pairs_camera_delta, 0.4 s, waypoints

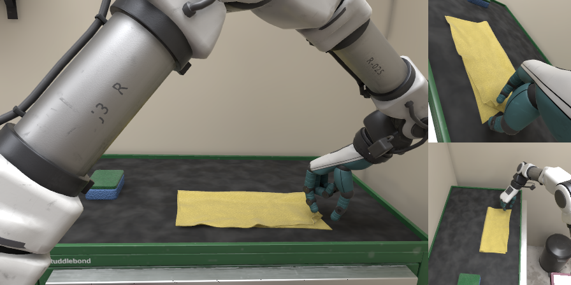R 205 125 648, -3 96 28, -69 -23 69, 15, tips 15 26 124, 15 67 125, 6 44 74, -10 40 66. Camera 324, 3 -96 -28

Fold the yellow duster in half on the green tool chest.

position x=-7 y=-1 z=+6 rotation rx=+0.0 ry=+0.0 rz=+0.1 thumb thumb_x=+0 thumb_y=-1 thumb_z=+0 index index_x=+0 index_y=+0 index_z=+0 middle middle_x=+0 middle_y=+0 middle_z=+0 ring ring_x=+0 ring_y=+0 ring_z=+0
